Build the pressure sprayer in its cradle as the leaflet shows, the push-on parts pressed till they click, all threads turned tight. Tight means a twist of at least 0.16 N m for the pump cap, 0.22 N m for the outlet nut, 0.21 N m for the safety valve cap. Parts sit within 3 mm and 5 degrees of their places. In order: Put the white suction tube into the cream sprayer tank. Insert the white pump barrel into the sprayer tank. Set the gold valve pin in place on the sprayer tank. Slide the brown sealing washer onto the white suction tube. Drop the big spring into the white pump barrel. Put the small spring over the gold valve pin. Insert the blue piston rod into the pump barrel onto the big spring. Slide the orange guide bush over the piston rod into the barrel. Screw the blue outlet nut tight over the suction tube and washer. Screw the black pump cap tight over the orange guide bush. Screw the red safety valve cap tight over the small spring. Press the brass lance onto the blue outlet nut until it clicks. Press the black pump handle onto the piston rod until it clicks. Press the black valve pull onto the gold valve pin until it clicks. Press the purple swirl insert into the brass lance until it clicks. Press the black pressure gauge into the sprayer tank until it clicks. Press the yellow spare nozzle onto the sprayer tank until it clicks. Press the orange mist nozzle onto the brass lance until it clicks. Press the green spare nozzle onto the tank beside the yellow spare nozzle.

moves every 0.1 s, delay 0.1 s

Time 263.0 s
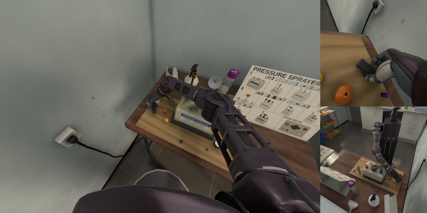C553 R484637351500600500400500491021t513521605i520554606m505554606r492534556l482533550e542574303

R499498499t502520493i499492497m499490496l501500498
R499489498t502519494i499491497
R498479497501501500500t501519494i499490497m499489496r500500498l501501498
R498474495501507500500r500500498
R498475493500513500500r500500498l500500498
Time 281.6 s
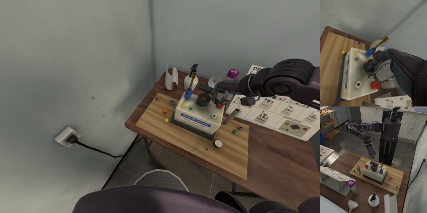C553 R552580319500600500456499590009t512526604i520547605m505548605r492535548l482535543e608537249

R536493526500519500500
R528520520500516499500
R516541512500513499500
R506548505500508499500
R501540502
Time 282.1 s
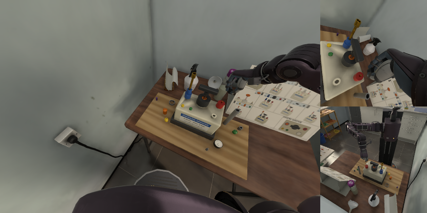C553 R567584330500600500485500599009t512526604i520547605m505548605r491536547l482535543e608539251

R499523500
R499509499501500500500
hold
hold
hold
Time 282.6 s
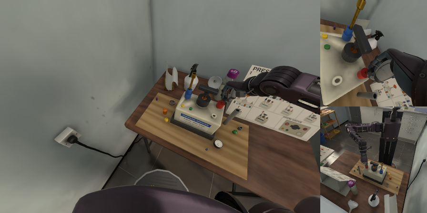C553 R567592330500600500486500599009t512526604i520547605m505548605r491536547l482535543e608541251

R498500500500500499500
R496502501500500498500
R496504501500500498500
R497505500
R499505500
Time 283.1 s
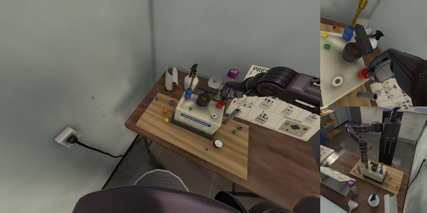C553 R567593330502600500486500599009t512526604i520547605m505548605r491536547l482535543e608541252

R499505499e499497501
R499505500e500499500
R498505500e500499500
R499505500e500501500
R499505499e500502500
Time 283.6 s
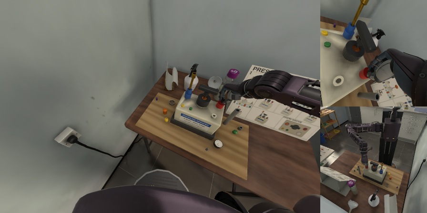C553 R567596330502600500486500599009t512526604i520547605m505548605r491536547l482535543e608541253

R499504499
hold
hold
Rt501508498i499495498m500496498
Rt500503499i500498499m500499499
R499501500t500499500i500501500m500501500
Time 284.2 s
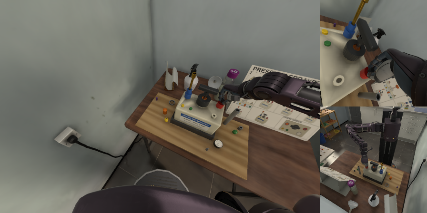C553 R567597330502600501486500599009t512526604i520547605m505548605r491536547l482535543e608541253

R499500500t500497500i500503500m500503500
R500491501t500496500i500504500m500504500
R501482502i500503500
R500483502t500499500i500505500m500504500r500500501l500500501
Rt501501500r501497503l501498502
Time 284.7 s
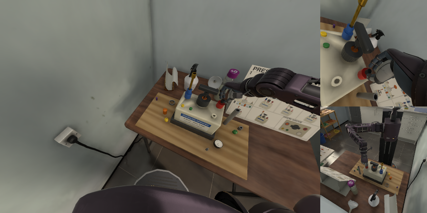C553 R567592331502600500486500599018t512522604i520552605m505553605r491535547l482535543e608540252

Rr500499505l500498504
Rr500499503l500499503
Rr500500502l500500502
Rt500504500i499495500m500496500r500500504l501500504
R500498500500500501500
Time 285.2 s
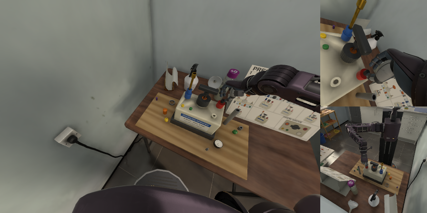C553 R567592331502600500486500599019t513524604i520554605m505555605r492534552l482533547e608540252

Ri500495500m500496500
R500498500500500501500t500503500i500495500m500495500
Rt500503500i500495500
Ri500495500m500495500
Rt500503501i500495500m500495500
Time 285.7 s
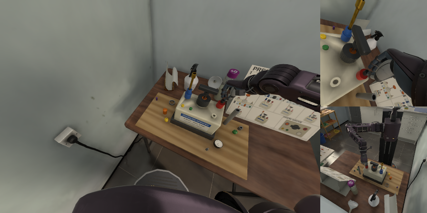C553 R567592331501600500486500599005t513529604i520546606m505547605r492534555l482533550e608540252

Rt500503501i500496500m500495500
Rt500504500m500496500
Rt500506500
R499502500t500505498i499498499m500499499
R499505499t501509497i499495498m500496498r500500499l500500498
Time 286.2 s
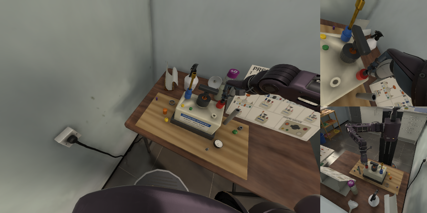C553 R567592331501600500486500599000t513534605i520542606m505542605r492534555l482533550e608540252

R499508499t500507497i499496498r500500497
R499509499t500504499i499498499m500498499
R499510500499500500500t500504499r500500498l500500498
R499513500t501509497i499496498m499496498r500501498
R500514501t502514494i498493497m499493496r500500498l501500498
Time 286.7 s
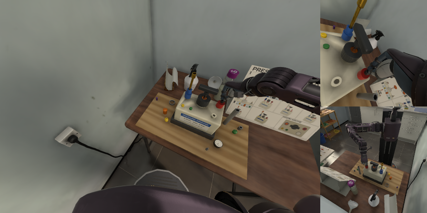C553 R567594332500600501486499599000t513536604i520542605m505541604r492534552l482533547e608541253

Rm499493497r500500498l501501498
Rr500500498
Ri498493497r500500498l500500498
Rt501508497i498492497m500496498r500501498l500500498
Rt500505499i499493498m501498499l500501499
